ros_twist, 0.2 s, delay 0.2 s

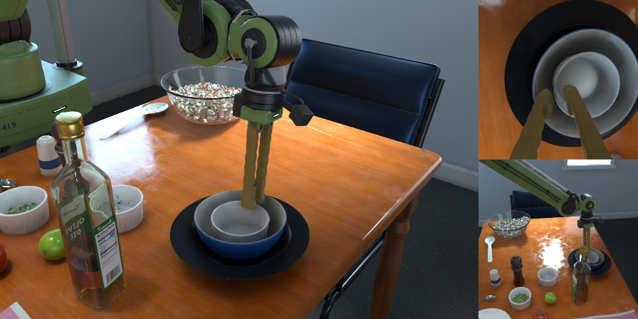R 870 -6 84, 3 -16 -99, 15 -97 17, 14. Camera 1268 -532 523, -55 68 -49, 77 63 0

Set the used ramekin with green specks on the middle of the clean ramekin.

twist: {linear: {x: -0.135, y: -0.044, z: 0.075}, angular: {x: -0.01, y: 0.00, z: -0.17}}
gripper: {position: 0.040}
